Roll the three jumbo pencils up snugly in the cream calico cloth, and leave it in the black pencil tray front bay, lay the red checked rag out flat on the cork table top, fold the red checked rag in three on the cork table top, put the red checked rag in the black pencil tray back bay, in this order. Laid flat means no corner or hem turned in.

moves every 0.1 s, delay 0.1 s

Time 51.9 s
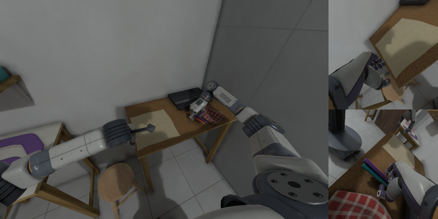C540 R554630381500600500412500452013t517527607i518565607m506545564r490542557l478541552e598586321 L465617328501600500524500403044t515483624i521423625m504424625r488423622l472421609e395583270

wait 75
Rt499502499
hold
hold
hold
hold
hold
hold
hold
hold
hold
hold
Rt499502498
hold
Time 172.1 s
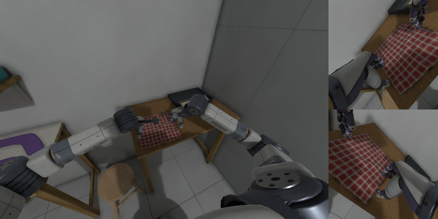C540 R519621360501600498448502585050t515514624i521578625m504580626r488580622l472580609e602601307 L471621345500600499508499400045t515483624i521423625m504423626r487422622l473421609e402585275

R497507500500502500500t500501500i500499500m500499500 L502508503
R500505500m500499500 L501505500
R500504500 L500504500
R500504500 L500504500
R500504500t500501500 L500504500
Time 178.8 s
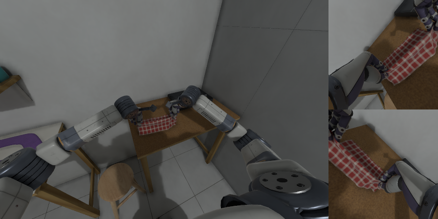C540 R515616375500600498450502587000t514537625i520550625m505549625r488547621l472549609e591602316 L467616360500600499510499400000t515463625i524450626m504450625r487453622l473451610e407581280

R495514525 L491514524
R496519520 L492519520
R498519516 L494520515
R499518511 L495519510
R500516507 L496516506e502503500
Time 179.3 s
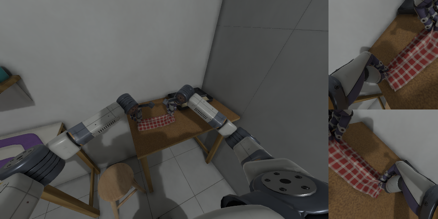C540 R511622386500600498450502587000t514537625i520550625m505549625r488547621l472549609e585603319 L464622371500600499510499400000t515463625i524450626m504450625r487453622l473451610e413582283

R501513504 L497513503
R502510502 L497509502
L498506501
R502504501
hold
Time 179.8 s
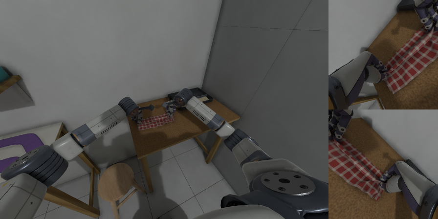C540 R511627388500600499450501587000t514537625i520550625m505549625r488547621l472549609e584605318 L463627373500600500510500400000t515463625i523450626m504450625r487453622l473451610e414583283

R502503501
hold
R500501501500500500500 L500501501500500500500
hold
hold
hold
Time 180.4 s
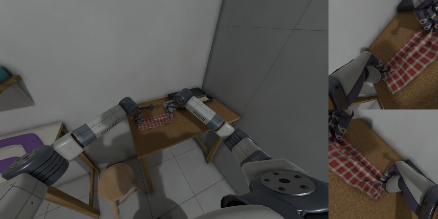C540 R511627388500600499450501587000t514537625i520550625m505549625r488547621l472549609e584605318 L464627373501600500510500400000t515463625i523450626m504450625r487453622l473451610e414583283

hold
R500500500 L500500500
hold
hold
L499501500
R500500500 L500500500
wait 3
Rm500496498
R501502500t502516495i500494498m500500499r499504501l499504501 L498502499t501485494i497507497m500500499r500496500l499497500
R503504500t501502498i501507501m499510500r500508500l500509501 L496505499t500499498i498494500m500491500r499485502l498490501
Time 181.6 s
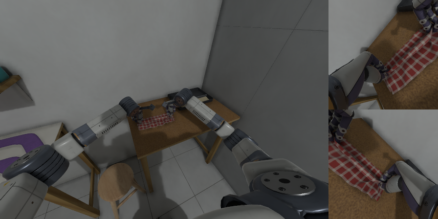C540 R511627388500600499450501587000t514537625i520550625m505549625r488547621l472549609e584605318 L464627373500600500510500400000t515463625i523450626m504450625r487453622l473451610e414583283

R503504500t501490499i501517500m499518500r499519501l500520501 L495506499t500511499i499488500m500487500r499477502l499483501
R502503500500500499500t501487499i500518500m500516500r500515500l500516500 Lt501514500i500482501m500483501r500484500l500482500
Rt500485500i500517499m500511500r501509499l500508499 Lt500514500i499482499m500488500l501489499
Rt499487500i500510498r501507500l501506499 Lt500511500i499491499m500494500r501497498l501494499
Ri500504499r500505500 Lt499508500i499496499l501497499
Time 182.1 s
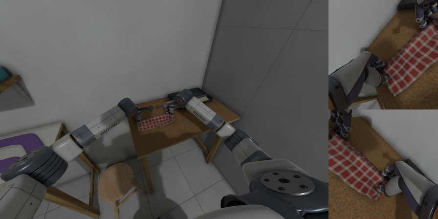C540 R512628388501600499450501587025t516528624i521567626m504567625r487565621l472567609e584605318 L462628373500600500510500400024t516472624i522434626m504432625r487433623l472431610e413584283

Rt499494500 Lt499506501i500500501
Ri500503500r499500500l500501500 Lt499504501i500498500l501500500
Rt500508500i500499500m500499500r500497500l500497500 Lt500495500i500501500m500501500r500504500l500504500
Rt501516498i500495499m500497499 Lt500487498i500504499m500503499
R500501501t501520496i500492499m500496499 Lt501482496i500508498m500504499
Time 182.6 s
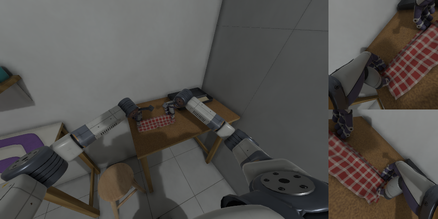C540 R511628388501600499450501587035t515521624i521572625m504569625r487569622l472571609e584605318 L463628373501600500510500400033t515478624i521429625m504431625r488431622l473430609e414584283

Rr500498500 Lt500501500i501500500m500501500
Rt500505499m500497500r500497500l500498500 Lt500501500i500501500m500502500r500503500l500503500
R500497499t500497502i500500501r500497500l500497500 L500497499t500501501i500501500
R500493499t499494503i500501501r500497500l500497500 L501494499t500500501i500501500m500501500
R500486498t499494502l500497500 L501487498t500502501l500501500
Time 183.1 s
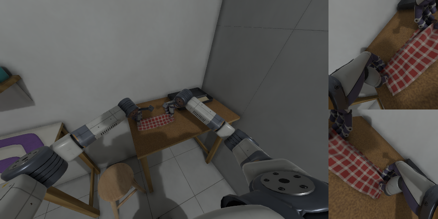C540 R511628388501600499450502587011t516538621i521565624m504564624r487564622l472567609e584605318 L463628373500600500510500400019t516468622i521434624m504434625r488437622l472435609e413584282

R501481497r500497500l500497500 L501480497t499508502i500496501m500496501r500496500l500496500
R501480497t500491502i500502501m500504501r500503500l500503500 L501479497r500493500l500493500
R501484498t500491501i500504501m500506501r500508500l500508500 L501484497t500505501
R500491499t500493501m500505501 L501492499
L499496500
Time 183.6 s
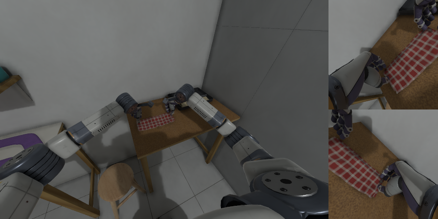C540 R512620387501600499450501587025t515528624i521568625m504567625r487565622l472568609e584602320 L463620372500600500510500400029t515475625i521431625m504431625r488431621l472429609e412581283

Rr500501500
L500500500
hold
R499500499t500491500i500509500m500509500r500509500l500508500 L498500498500501500500
R494499498t500487500i500513500m500513500r500513500l501510500 L493498494500502500500
R487498496 L485495487500504500500
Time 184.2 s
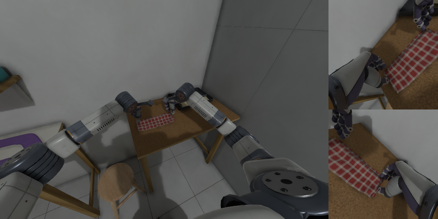C540 R512619387501600499450501587034t515523624i521572626m504571625r487572622l472574609e584602320 L463619371500600500509500400029t515475625i521431625m504431626r488430622l472429609e412580283

R477497494l500505500 L476491477500508500500
R470496491l500504500 L468488470500510500500e459496474
R466495490 L464486466500512500500e456494469
R466494490l500501500 L464485465500512500500e458494466
R465495490500501500500 L465485464500512500500e461495463
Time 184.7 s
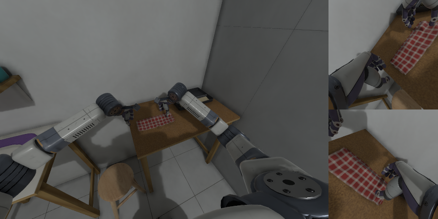C540 R500618383501600499450501587056t515512624i521582626m504582625r487583622l473585609e576603323 L451614360500600500496500400029t515475625i521431625m504431626r488430622l472429609e396579272

R465497489 L468486462499510500500
R465500487500503500500 L472486459499509500500
R464502486500504500500 L478485455499507500500
R464504485500505500500 L483484453500505500500
R464506484500506500500 L486484452499504500500
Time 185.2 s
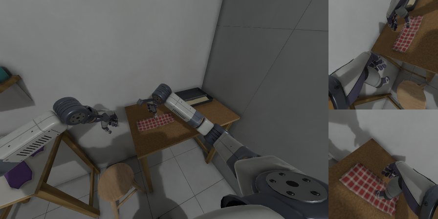C540 R482617377501600499454502589056t515511624i521582626m504582625r487583622l473585609e561604326 L435607339500600500479500402029t515475625i521431625m504431626r488430622l472429609e378577253

R465506484500506500500 L487485454499504499500
R469505487500505500500 L489487459499503499500
R478504490500504500500 L492491469499502500500
R486502494 L495494481
R494501498500501500500 L498498492500501500500
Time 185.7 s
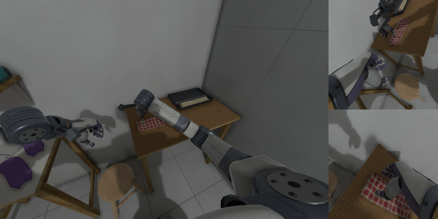C540 R466619370501600499462502592056t515511624i521582626m504582625r487583622l473585609e547606325 L429600318500600500473500404029t515475625i521431625m504431626r488430622l472429609e369574235

hold
hold
hold
R499504499
R497510498
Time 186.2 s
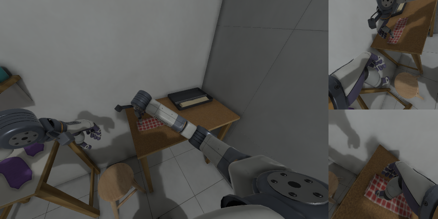C540 R465619370501600499463502593056t515511624i521582626m504582625r487583622l473585609e545606325 L429599316500600500472500404029t515475625i521431625m504431626r488430622l472429609e368573232

R495516498
R495519498501500501500
R497518499
R499514499
R500509500
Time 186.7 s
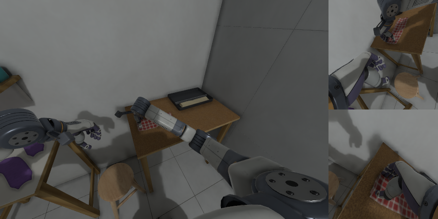C540 R463627369500600499463501593056t515511624i521582626m504582625r487583622l473585609e545609322 L429599316500600500472500404029t515475625i521431625m504431626r488430622l472429609e368573232

R500505500
hold
L500500501
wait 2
Rt500505500i500495500m500495500r500495500l500495500
hold
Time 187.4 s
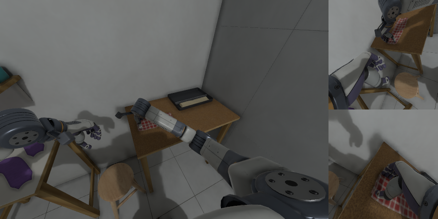C540 R463628369500600499463501593056t515511624i521582626m504582625r487583622l473585609e545610322 L429599316500600500472500404029t515475625i521431625m504431626r488430622l472429609e368573233

Ri500495500m500495500r500495500l500495500
R501504501t501505500i500495500m500495500r500495500l500495500
Ri500494500m500495500r500495500l500495500
Rt501500500i500494500m500495500r500495500l500495500
Ri500494500m500495500r500495500l500495500
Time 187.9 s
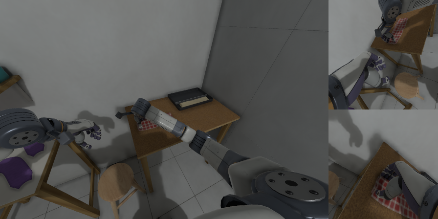C540 R463628369500600499463501593046t515513624i521574626m504574625r487574622l473576609e545610322 L429599316500600500472500404029t515475625i521431625m504431626r488430622l472429609e368573233

Ri500494500m500495500r500495500l500495500
Ri500494500m500495500r500495500l500495500
R500504500i500493500m500495500r500495500l500495500
Rt500501500i500493500m500495500r500495500l500495500
Ri500493499m500495500r500495500l500495500
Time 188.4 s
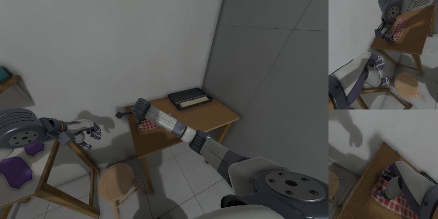C540 R463628369500600499463501593038t515512624i521564626m504566625r487566622l472568609e545610322 L429599316500600500472500404029t515475625i521431625m504431626r488430622l472429609e368573233

Ri500493499m500495500r500495500l500495500
Ri500494500m500495500r500495500l500495500
Rm500495500r500495500l500495500
Ri500495500m500495500r500495500l500495500
Ri500494500m500495500r500494500l500495500
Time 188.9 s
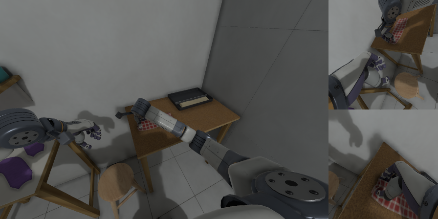C540 R463628369500600499463501593030t515512624i521555626m504559625r487559622l472560609e545610322 L429599316500600500472500404029t515475625i521431625m504431626r488430622l472429609e368573233

Ri500494499m500495500r500494500l500495500
Ri500494498m500495500r500494500l500495500
Rm500495500r500494500l500495500
Rm500495500r500495500l501495500
Rm500495500
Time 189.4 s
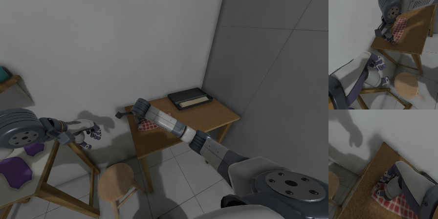C540 R463628369500600499463501593020t515512624i520543623m504551625r487550622l472552609e545610322 L429599316500600500472500404029t515475625i521431625m504431626r488430622l472429609e368573233

Rt501515499i501500500m500499499
Rt501524497i500496498m500498498l500499500
Rt502530495i499494497m501496497
Rm501495498
Rt502521495m500495499
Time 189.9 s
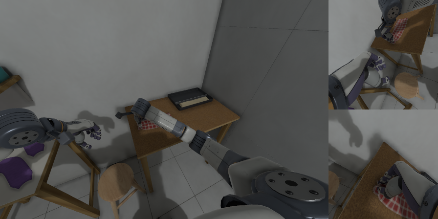C540 R463628369500600499463501593005t515524624i520542622m505546623r487547622l472549609e545610322 L429599316500600500472500404029t515475625i521431625m504431626r488430622l472429609e368573233

Rt502521495
hold
Rm501496498
hold
hold
R501502501
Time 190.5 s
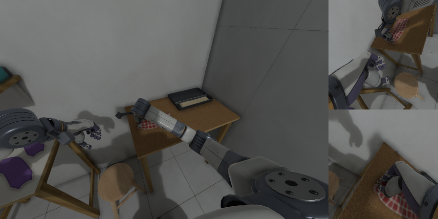C540 R463628369500600499463501593003t515528624i519545624m504545624r487547622l472549609e545610322 L429599316500600500472500404029t515475625i521431625m504431626r488430622l472429609e368573233

R501498501
R502492502e502494505
R503485502
R506478503
R509474504
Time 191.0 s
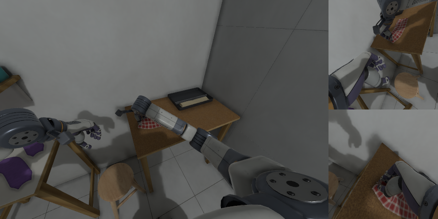C540 R464624369500600499463501593002t515529624i519546624m505545624r487547622l472549609e546608323 L429599316500600500472500404029t515475625i521431625m504431626r488430622l472429609e368573233

R513468507
R515466509
R516464510
R516467509
R513474507
